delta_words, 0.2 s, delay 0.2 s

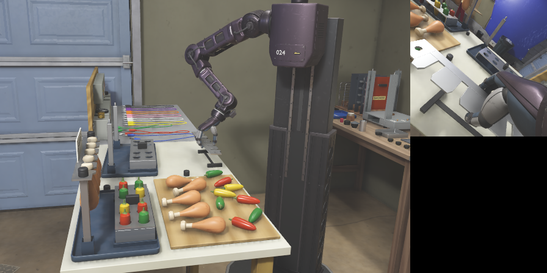R 17 463 1550, 3 100 -9, -96 1 -28, 33, tips 13 13 104, 17 62 105, 3 55 104, -11 59 101, -23 67 92. Base. Camera 535, 1 27 96, 100 -2 0

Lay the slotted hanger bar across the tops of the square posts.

R left 79 up 67 near 7 tipaway 3 cw 2 close 15t501523494i499487498m500494498r501498500l501498500
